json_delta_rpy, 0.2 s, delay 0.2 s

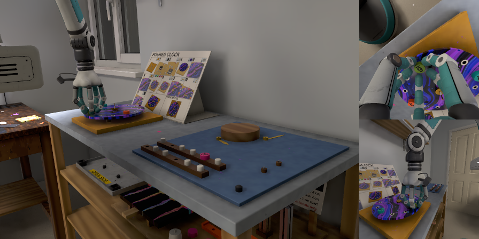R 435 391 68, 0 0 -100, 100 3 0, 30, tips 0 -22 147, 21 -7 147, 14 19 147, -14 19 147, -21 -7 147. Base. Camera 19 -708 295, 59 77 -24, 79 -61 -4

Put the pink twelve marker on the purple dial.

{"arm": {"position": {"x": 3.5, "y": -28.9, "z": 12.8}, "rotation": {"roll": -0.1, "pitch": -0.1, "yaw": 0.0}, "grip": 0.22, "index": {"index_x": 1.0, "index_y": 0.5, "index_z": 0.0}}}
